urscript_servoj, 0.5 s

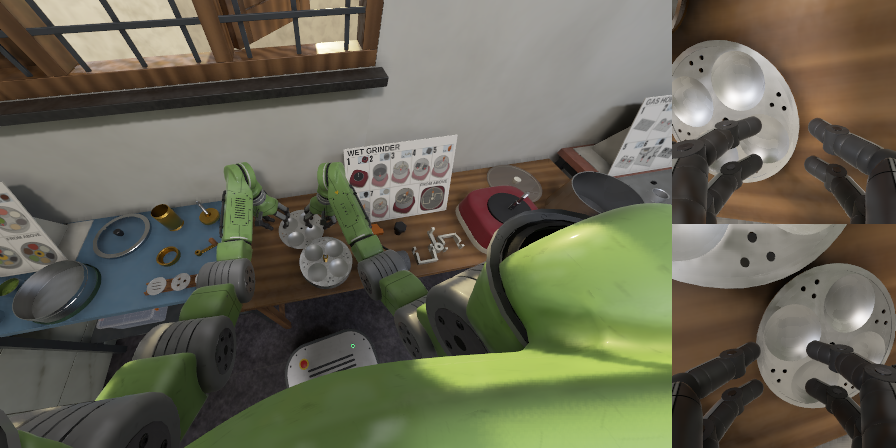R joints -6 5 37 61 150 122 73, 556 -99 57, 7 21 -97, 29 93 22, 38, tips 19 -27 146, 18 27 147, -18 27 147, -18 -27 147. L joints -10 34 9 54 151 123 43, 601 46 56, -7 -22 -97, 29 93 -23, 38, tips 19 28 147, 18 -27 147, -18 -27 147, -18 27 146. Torso joints 708. Base. Camera 100 -22 780, 50 -16 -85, -31 -95 0
servoj([-0.0978, 0.0839, 0.6527, 1.0731, 2.6200, 2.1232, 1.2762]) # right
rq_move(179) # right
set_thumb([0.019, -0.027, 0.146]) # right
set_index([0.018, 0.027, 0.147]) # right
set_middle([-0.018, 0.027, 0.147]) # right
set_ring([-0.018, -0.027, 0.147]) # right
servoj([-0.1796, 0.5970, 0.1646, 0.9433, 2.6274, 2.1441, 0.7424]) # left
rq_move(177) # left
set_thumb([0.019, 0.028, 0.147]) # left
set_index([0.018, -0.027, 0.147]) # left
set_middle([-0.018, -0.027, 0.147]) # left
set_ring([-0.018, 0.027, 0.146]) # left
set_torso([0.708])
set_base([0.000, 0.000, 0.0000])

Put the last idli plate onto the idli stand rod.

servoj([-0.0887, 0.0779, 0.6078, 1.0736, 2.6606, 2.0512, 1.2978]) # right
set_index([0.018, 0.026, 0.147]) # right
set_middle([-0.018, 0.026, 0.146]) # right
servoj([-0.1910, 0.6055, 0.1206, 0.9179, 2.6800, 2.0495, 0.7936]) # left
rq_move(178) # left
set_thumb([0.019, 0.027, 0.147]) # left
set_base([0.000, 0.000, 0.0001])
